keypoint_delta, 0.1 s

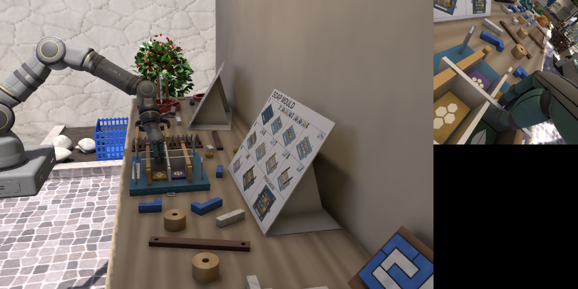R -174 423 1118, 8 100 2, 18 0 -98, 2, tips 12 31 105, 18 46 106, 4 46 105. Base. Camera 490, 0 32 95, 100 0 0

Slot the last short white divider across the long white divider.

R501501500500499496499499505t499500500i500500500m500500500 B500500500
